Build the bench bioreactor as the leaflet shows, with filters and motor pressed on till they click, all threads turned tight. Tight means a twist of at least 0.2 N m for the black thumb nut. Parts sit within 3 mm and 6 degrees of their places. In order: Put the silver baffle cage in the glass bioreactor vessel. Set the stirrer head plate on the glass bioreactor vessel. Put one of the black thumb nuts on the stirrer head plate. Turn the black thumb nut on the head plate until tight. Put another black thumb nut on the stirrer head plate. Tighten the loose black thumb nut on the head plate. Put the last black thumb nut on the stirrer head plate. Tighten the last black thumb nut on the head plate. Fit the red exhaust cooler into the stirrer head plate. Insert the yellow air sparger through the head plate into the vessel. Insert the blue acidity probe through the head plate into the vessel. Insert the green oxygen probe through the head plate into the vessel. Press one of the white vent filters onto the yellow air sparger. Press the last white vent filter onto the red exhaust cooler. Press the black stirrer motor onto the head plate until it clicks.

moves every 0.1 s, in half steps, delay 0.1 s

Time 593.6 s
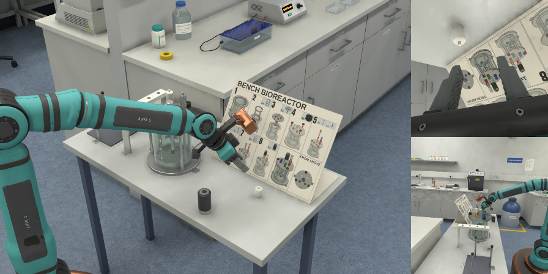C533 R527737572559579517474499596046

R534558476500508496500
R519538488
hold
hold
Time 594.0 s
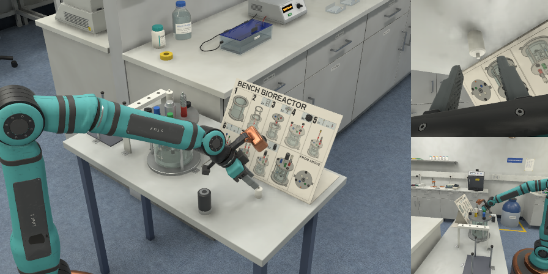C533 R534748567562578513479500598046

hold
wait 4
R498498502
hold
hold
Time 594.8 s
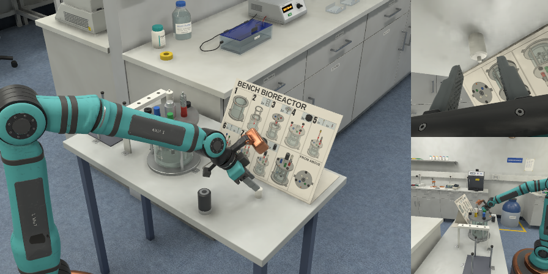C533 R534749567562578513479500598046

hold
hold
R506514499
R512530501
R520550502
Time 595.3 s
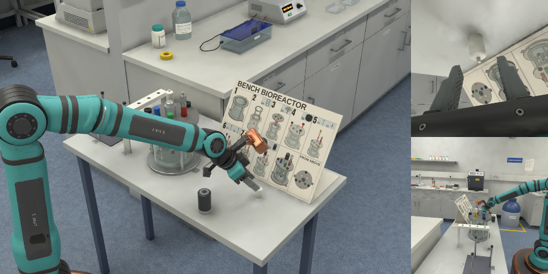C533 R535750567562578513479500598046

R525556505
R523550504
R516536502
R508520501
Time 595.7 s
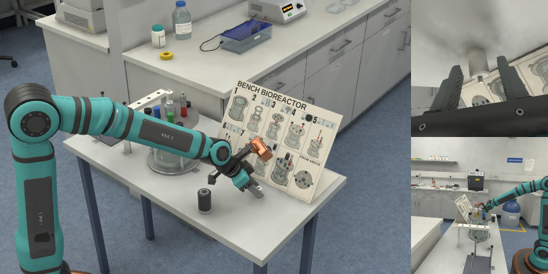C533 R539758568562578513479500598046

hold
hold
R500498500500500500460
R498498498500500500460
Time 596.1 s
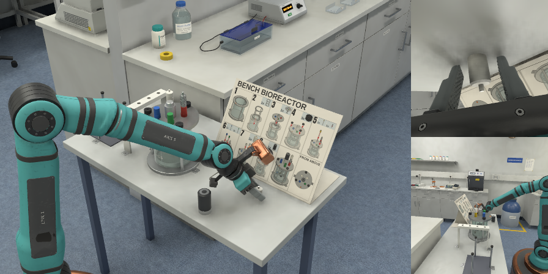C533 R539761568562578513479500598046

R498498498500500500460
R498496498500500500476
hold
hold
hold
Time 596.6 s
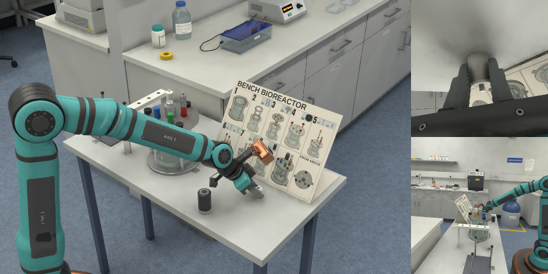C533 R539760568562578513479500598024

R498480502
R494460505
R480432516
R463412530
R443398548
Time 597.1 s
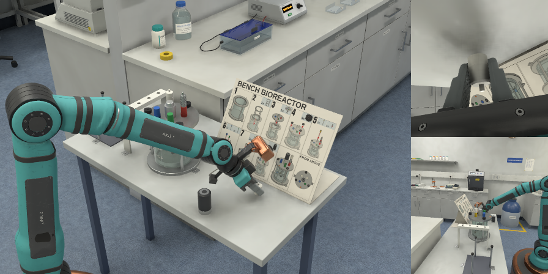C533 R539756569562578513479500598024

R430394562
R421394571500494500500
R418396575500488500500
R416396578500478500500
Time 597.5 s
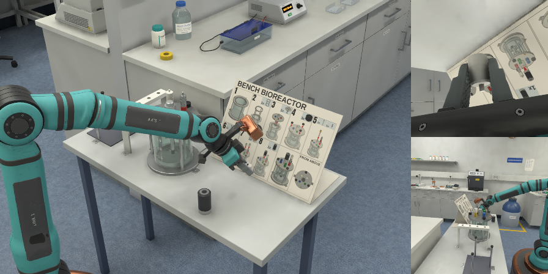C533 R529740577562578513479500598024

R414398578502472500500
R414396580502464500500
R412396580502460502500
R412396580500458502500
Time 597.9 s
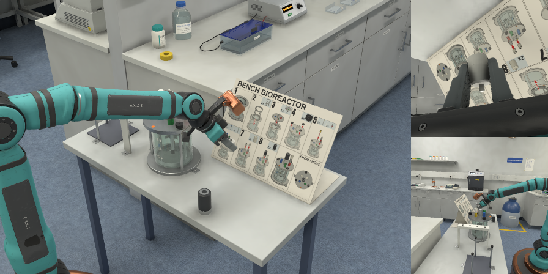C533 R516724589560577521467501594024

R412396580500456502500
R412396580500456500500
R412396580502456500500
R410398580502458500500
